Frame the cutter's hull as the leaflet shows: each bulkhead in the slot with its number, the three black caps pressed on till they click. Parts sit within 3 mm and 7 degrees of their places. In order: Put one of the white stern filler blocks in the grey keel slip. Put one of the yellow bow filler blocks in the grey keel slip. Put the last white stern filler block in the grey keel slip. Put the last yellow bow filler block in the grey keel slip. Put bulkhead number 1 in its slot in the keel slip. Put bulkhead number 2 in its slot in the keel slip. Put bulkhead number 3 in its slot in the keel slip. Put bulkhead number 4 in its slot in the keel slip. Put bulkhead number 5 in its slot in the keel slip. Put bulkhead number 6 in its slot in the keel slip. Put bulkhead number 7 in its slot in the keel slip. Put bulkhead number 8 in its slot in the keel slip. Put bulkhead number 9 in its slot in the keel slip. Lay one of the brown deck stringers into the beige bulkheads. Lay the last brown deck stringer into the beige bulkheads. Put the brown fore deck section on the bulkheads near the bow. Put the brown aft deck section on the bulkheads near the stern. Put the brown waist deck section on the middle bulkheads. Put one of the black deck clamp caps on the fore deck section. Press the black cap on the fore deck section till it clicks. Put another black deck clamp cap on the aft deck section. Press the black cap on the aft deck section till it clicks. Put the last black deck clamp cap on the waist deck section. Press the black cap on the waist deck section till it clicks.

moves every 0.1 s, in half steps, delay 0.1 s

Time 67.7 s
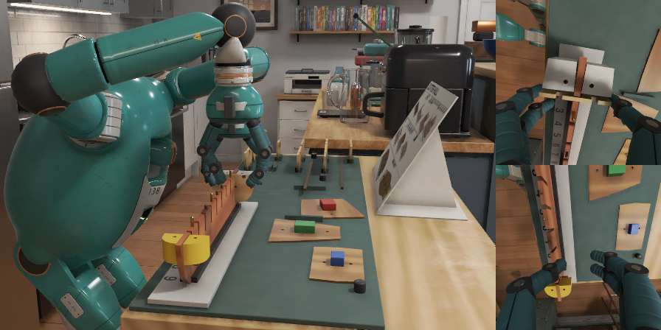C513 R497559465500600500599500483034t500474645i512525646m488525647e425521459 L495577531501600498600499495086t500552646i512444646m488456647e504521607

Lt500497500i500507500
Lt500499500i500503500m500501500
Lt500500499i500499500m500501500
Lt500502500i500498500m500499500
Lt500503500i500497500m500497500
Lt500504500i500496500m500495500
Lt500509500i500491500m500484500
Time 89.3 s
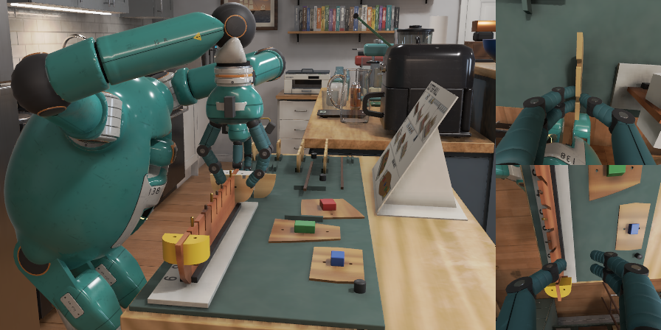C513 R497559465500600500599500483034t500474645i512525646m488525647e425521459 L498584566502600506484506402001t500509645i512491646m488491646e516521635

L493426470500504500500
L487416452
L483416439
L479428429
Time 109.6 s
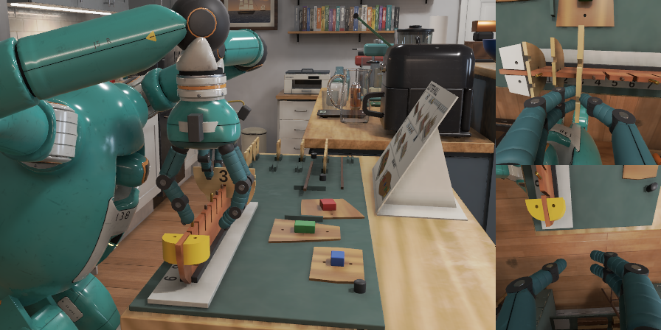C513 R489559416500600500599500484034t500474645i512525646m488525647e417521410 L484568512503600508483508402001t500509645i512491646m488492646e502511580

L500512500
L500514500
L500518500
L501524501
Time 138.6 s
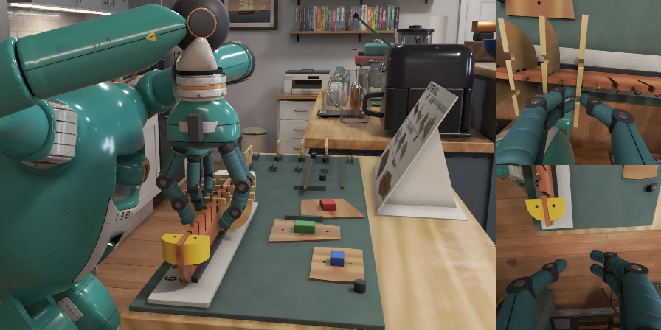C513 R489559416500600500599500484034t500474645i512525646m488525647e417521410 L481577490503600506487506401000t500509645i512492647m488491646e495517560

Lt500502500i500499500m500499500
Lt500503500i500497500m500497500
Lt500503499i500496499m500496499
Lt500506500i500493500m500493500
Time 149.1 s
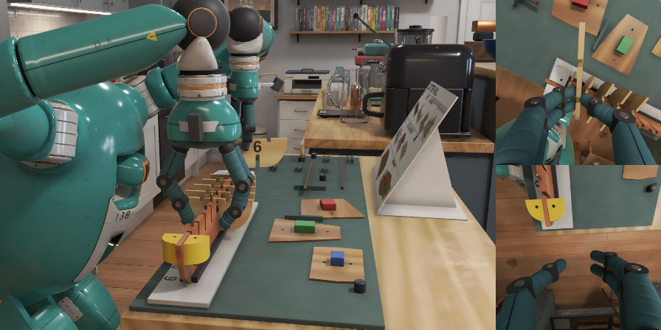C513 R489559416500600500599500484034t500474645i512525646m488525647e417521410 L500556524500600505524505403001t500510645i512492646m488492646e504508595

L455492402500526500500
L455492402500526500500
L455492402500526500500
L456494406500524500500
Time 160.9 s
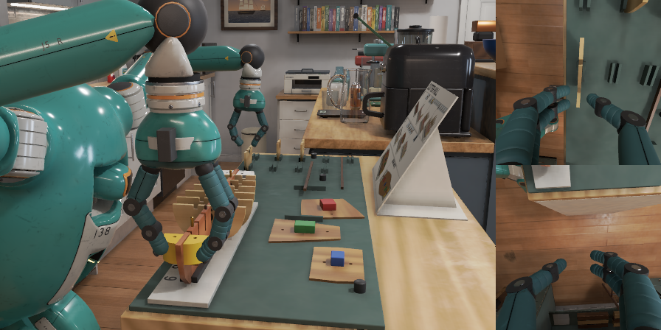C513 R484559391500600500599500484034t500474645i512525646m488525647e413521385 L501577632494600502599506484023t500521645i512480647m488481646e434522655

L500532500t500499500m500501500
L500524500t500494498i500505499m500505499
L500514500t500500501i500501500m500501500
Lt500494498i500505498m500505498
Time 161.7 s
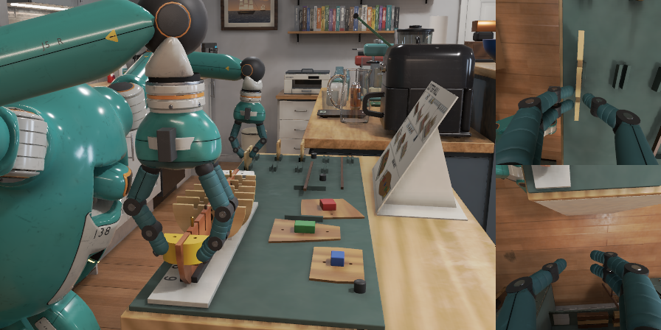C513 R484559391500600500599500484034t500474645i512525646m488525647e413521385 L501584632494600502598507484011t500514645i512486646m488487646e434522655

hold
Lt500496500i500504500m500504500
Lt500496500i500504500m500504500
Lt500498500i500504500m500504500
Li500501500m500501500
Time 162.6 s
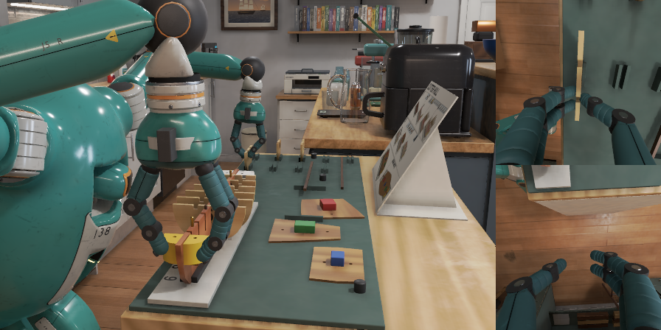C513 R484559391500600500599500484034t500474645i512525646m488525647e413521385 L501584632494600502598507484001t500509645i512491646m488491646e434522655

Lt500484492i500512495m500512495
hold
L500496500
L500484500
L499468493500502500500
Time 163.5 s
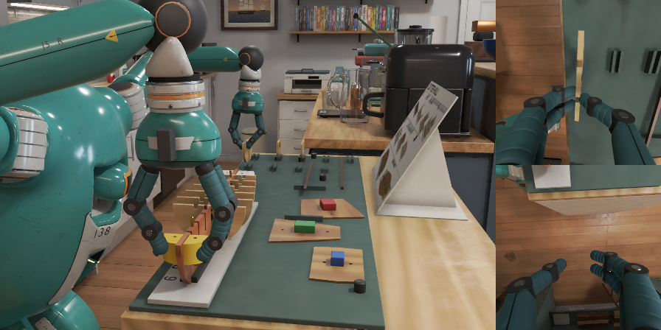C513 R484559391500600500599500484034t500474645i512525646m488525647e413521385 L500575625494600502597506477001t500509645i512491646m488491646e436522655

L486478399497528500500
L485478398499528501500
L485478398499528501500
L486478396499528499500
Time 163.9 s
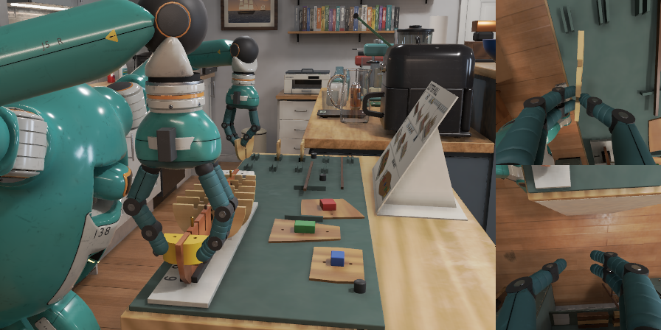C513 R484559391500600500599500484034t500474645i512525646m488525647e413521385 L497570603495600503590506457001t500509645i512491646m488491646e446520653

L486478399499528499500e577484465
L486476399499528501500
L486476396499528501500
L485478398499528501500
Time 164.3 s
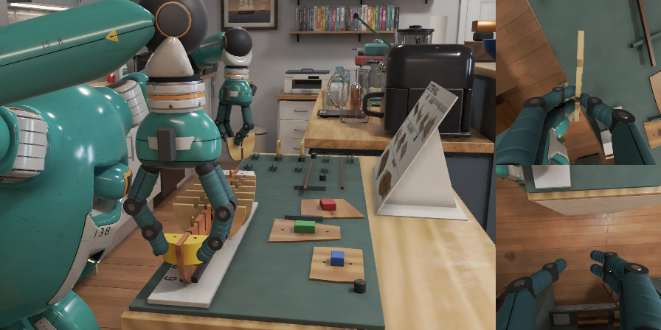C513 R484559391500600500599500484034t500474645i512525646m488525647e413521385 L494564580497600504579505439001t500509645i512491646m488491646e464517645

L485478398499528499500
L488478398499528499500e572470419
L488478398499528501500
L486478402499526501500
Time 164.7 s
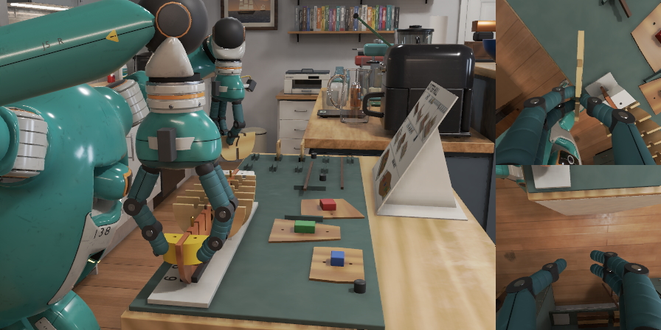C513 R484559391500600500599500484034t500474645i512525646m488525647e413521385 L491560558498600504564505423001t500509645i512491646m488491646e481512629

L487482418499522499500t500485493i500513494
L490486438499518499500
L494490456499514501500
L496494462499510501500
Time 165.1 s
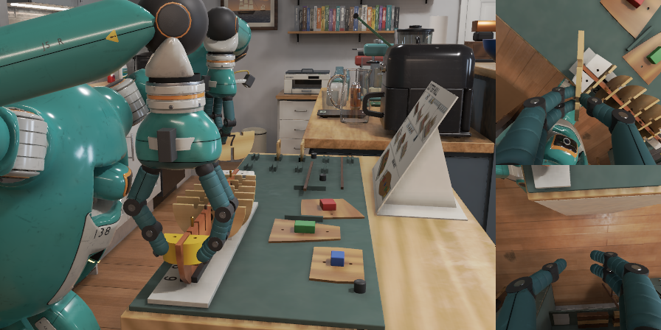C513 R484559391500600500599500484034t500474645i512525646m488525647e413521385 L488556539499600505550505414001t500509645i512491646m488491646e491507611

L494492445500514500500
L489490419499522499500e521484418
L486494402499528499500e520484403
L486496396500528500500e516488393
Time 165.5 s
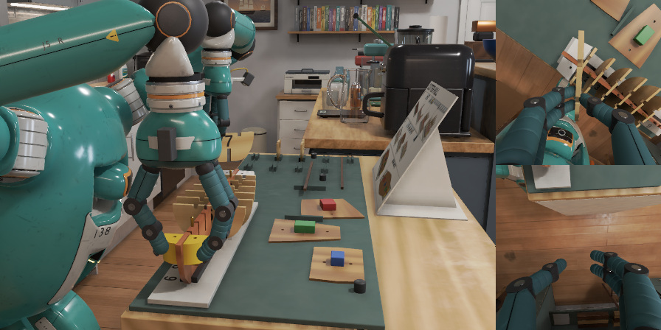C513 R484559391500600500599500484034t500474645i512525646m488525647e413521385 L486554527499600505539505408001t500509645i512491646m488491646e496505598

L486498396500528500500
L486500396500528500500
L485500395499530499500
L485500395499530499500
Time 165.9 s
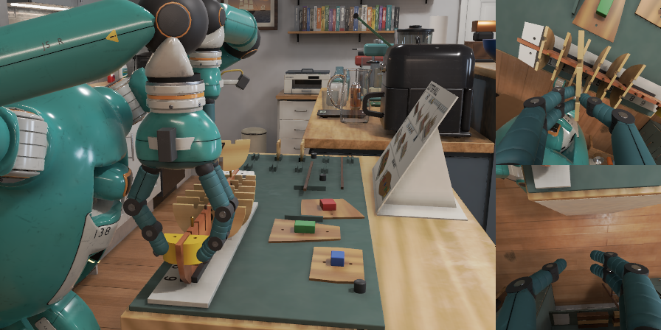C513 R484559391500600500599500484034t500474645i512525646m488525647e413521385 L483554504500600506518506402001t500509645i512491646m488491646e498504573

L485500395500528500500
L486502402500526500500
L489504422499522499500
L493506443497516500500
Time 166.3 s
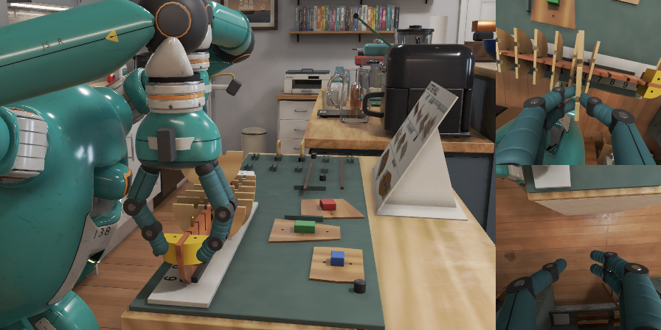C513 R484559391500600500599500484034t500474645i512525646m488525647e413521385 L479554481501600507497507400001t500509645i512491646m488491646e494505550

L495508457497512500500
L496512467500510500500
L496520476500508500500
L498526480
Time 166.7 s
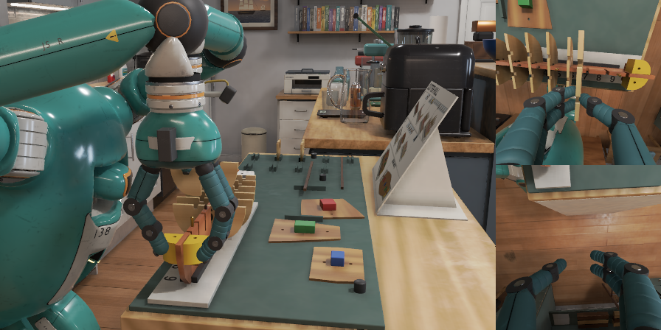C513 R484559391500600500599500484034t500474645i512525646m488525647e413521385 L478556471502600507486507401001t500509645i512491646m488491646e490508540

L499518490499502499500
L500506497
hold
hold
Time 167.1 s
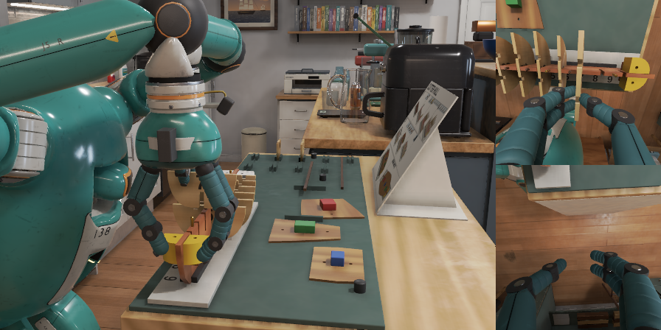C513 R484559391500600500599500484034t500474645i512525646m488525647e413521385 L477559468502600506484506402001t500509645i512491646m488491646e490509538

L500504500500500497500
L500506500503500494500
L499506499
L499506499
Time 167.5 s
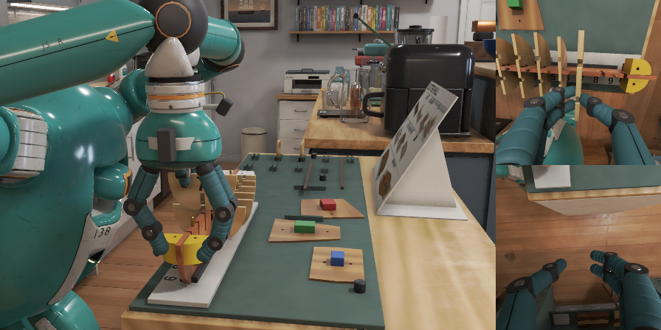C513 R484559391500600500599500484034t500474645i512525646m488525647e413521385 L477560468505600507484508402001t500509645i512491646m488491646e489509538

L500506500
L500506500
L500508500
L500512500e500498500
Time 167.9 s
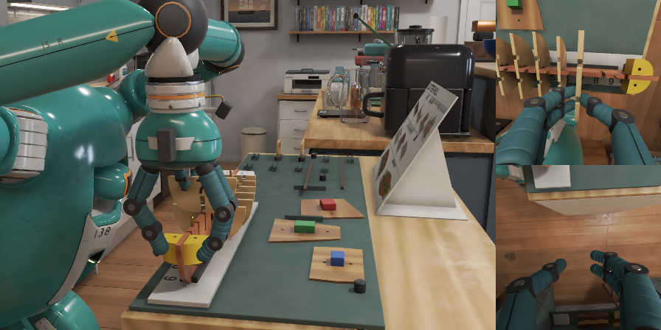C513 R484559391500600500599500484034t500474645i512525646m488525647e413521385 L477562468505600507484508402001t500509645i512491646m488491646e489510537

L500518500
L499522501
L500524500
L500522500
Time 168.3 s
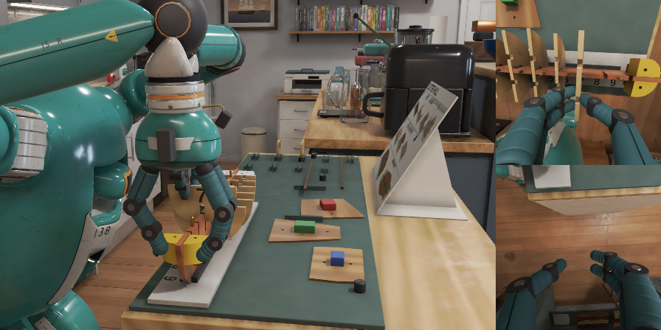C513 R484559391500600500599500484034t500474645i512525646m488525647e413520385 L477566468505600507484508402001t500509645i512491646m488491646e490510537

L500514500
hold
L500500500
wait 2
L500504500501498501500
L500508500501498504500
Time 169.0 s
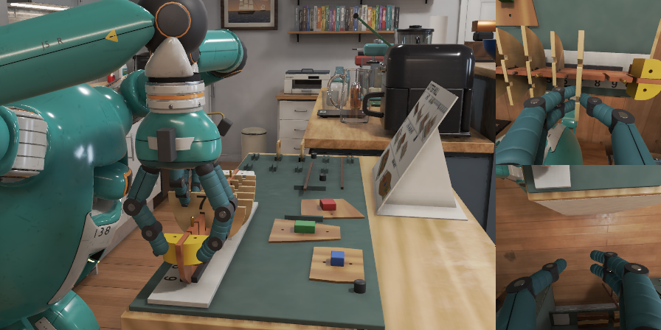C513 R484559391500600500599500484034t500474645i512525646m488525647e413520385 L477568468505600507484508402001t500509645i512491646m488491646e490512537

L500512500
L500514500
L500518500
L500522500
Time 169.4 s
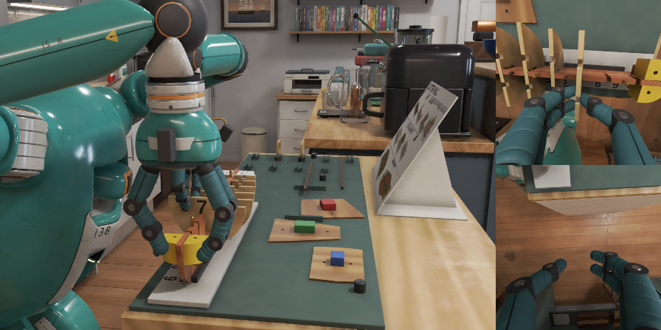C513 R484559391500600500599500484034t500474645i512525646m488525647e413520385 L477571468503600508485508402001t500509645i512491646m488491646e491514537

L500524500
L500522500
L500518500
L500512500
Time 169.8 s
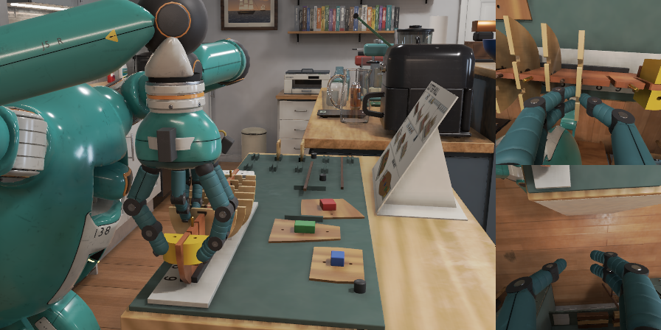C513 R484559391500600500599500484034t500474645i512525646m488525647e413520385 L477575468503600508485508402001t500509645i512491646m488491646e492516537

hold
hold
hold
Lt500493497i500507497m500507497
Lt500499500i500501500m500501500
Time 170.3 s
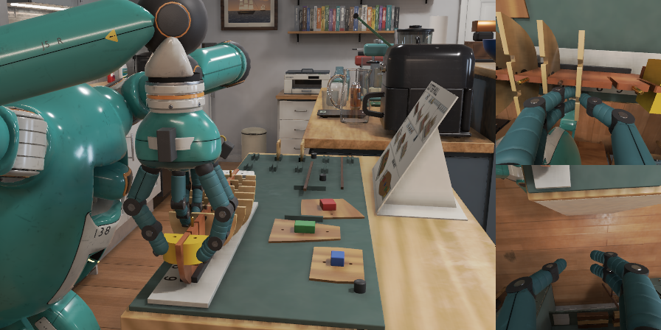C513 R484559391500600500599500484034t500474645i512525646m488525647e413520385 L477577468503600508485508402001t500509645i512491646m488491646e492517537

Lt500501500i500498500m500498500
Lt500502500i500497500m500497500
Lt500504500i500496500m500496500
Lt500506500i500494500m500494500
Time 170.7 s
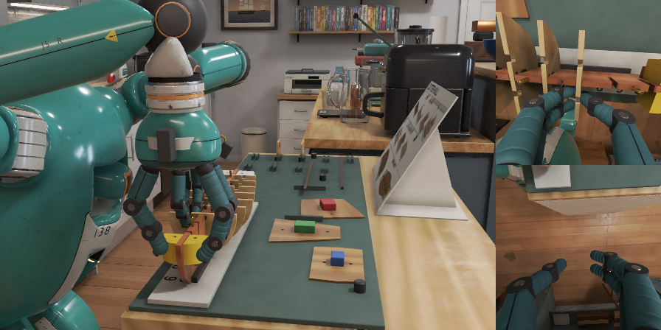C513 R484559391500600500599500484034t500474645i512525646m488525647e413520385 L477577468503600508485508402005t500511645i512489646m488489646e492517537

Lt500506500i500495500m500495500
hold
hold
hold
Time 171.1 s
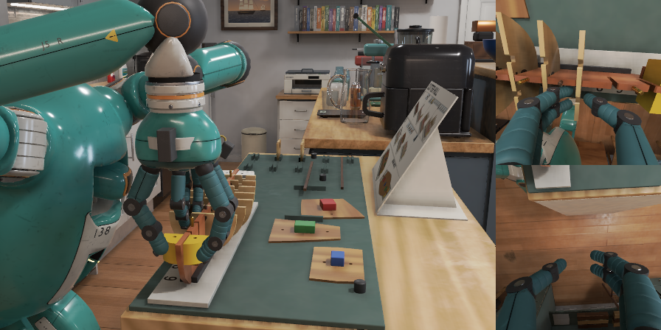C513 R484559391500600500599500484034t500474645i512525646m488525647e413520385 L477577468503600508485508402016t500517645i512484646m488484646e492517537

L500492500
L500476500
L503454506
L505438517500496500500
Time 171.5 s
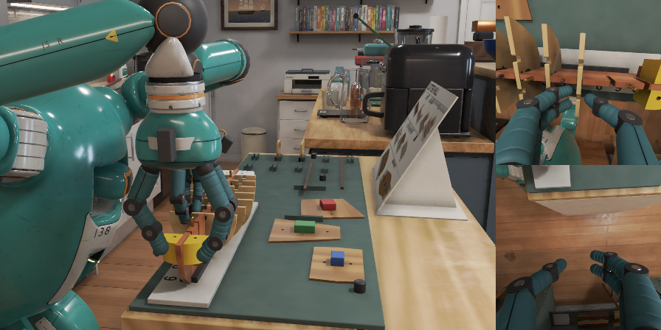C513 R484559391500600500599500484034t500474645i512525646m488525647e413520385 L477573468503600508485508402017t500517645i512483646m488483646e492516537

L508444523500494500500
L509468524500494500500
L512488533500492500500
L516494548500488500500
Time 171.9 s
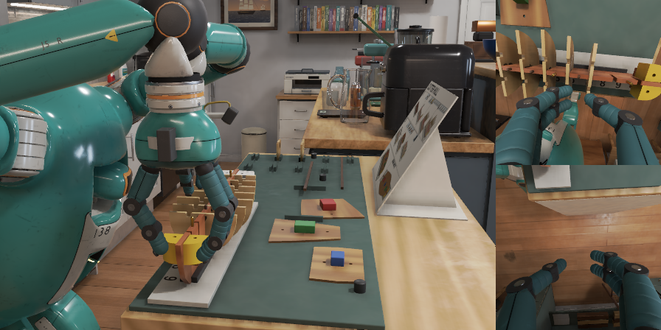C513 R484559391500600500599500484034t500474645i512525646m488525647e413520385 L479564473503600508489508401017t500517645i512483646m488483646e492510542

L523496570500484500500t500501500
L530498588500480500500
L532498600500478500500
L534500601500476500500e516494606
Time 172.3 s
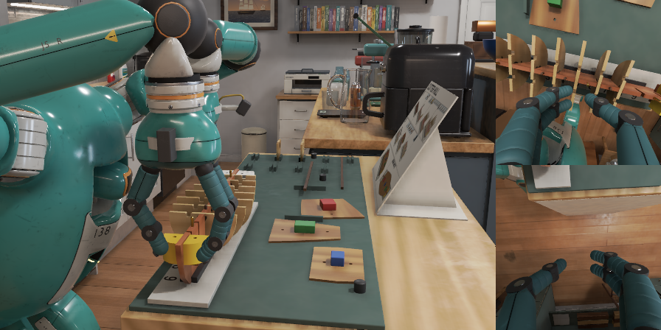C513 R484559391500600500599500484034t500474645i512525646m488525647e413520385 L485563490502600507502507400018t500518645i512483646m488483646e498509556

L534500601500476500500
L534500601500476500500
L534500601500476500500i500499500m500499500
L534502601500476500500
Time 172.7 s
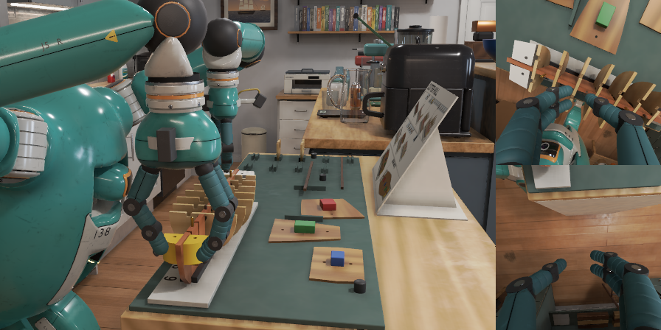C513 R484559391500600500599500484034t500474645i512525646m488525647e413521385 L492563512501600506520506402018t500518645i512483646m488483646e501509580

L534502601500478500500
L534504598501478501500e474506597
L535506600501476501500t500501500i500499500
L534508598500476500500
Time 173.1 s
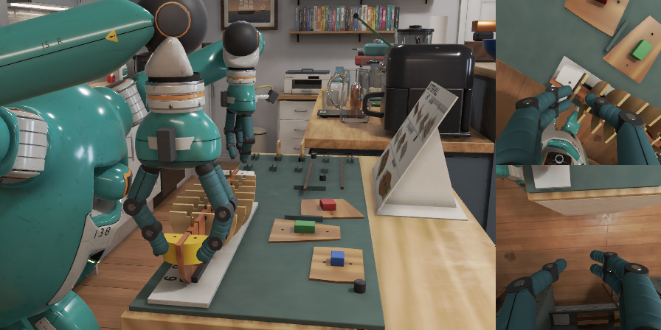C513 R484559391500600500599500484034t500474645i512525646m488525647e413521385 L500564534499600506537505407019t500518645i512483646m488482646e497511603

L534508601500476500500
L534508601500476500500
L534508598500476500500m500499500
L534508598500476500500e448510564
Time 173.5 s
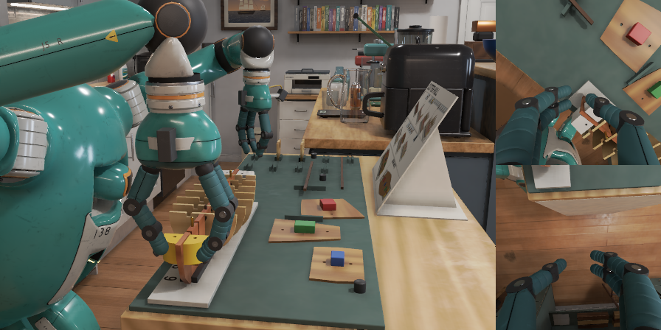C513 R484559391500600500599500484034t500474645i512525646m488525647e413521385 L508565556498600505554505416020t500519645i512482646m488482646e488515623

L535506600501478499500e445506558
L534508601503478500500
L534508601501476501500t500501500i500499500
L534508598500476500500
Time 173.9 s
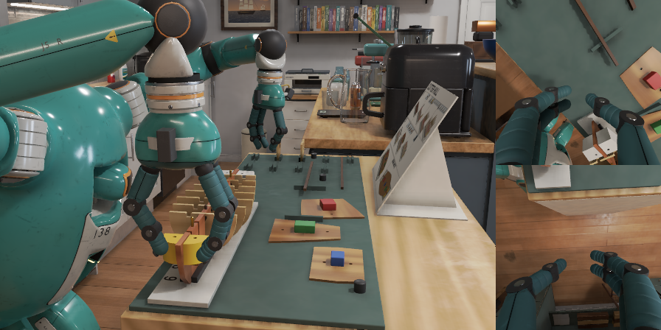C513 R484559391500600500599500484034t500474645i512525646m488525647e413521385 L515567578497600505567505426021t500519645i512482646m488482646e476518636

L534508601500476500500
L534508601500476500500
L535508600501476499500m500499500
L535508600503476500500
